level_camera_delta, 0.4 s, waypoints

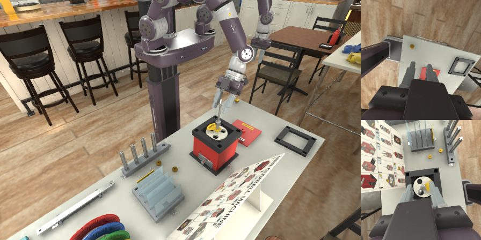R 153 468 633, -35 86 -36, -71 0 70, 43. L 435 452 1075, 0 100 0, 72 0 -69, 30. Base. Camera 772, -2 64 77, 100 2 0

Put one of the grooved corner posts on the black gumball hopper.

R500467500523501479500 L500500499500500499500 B500500500
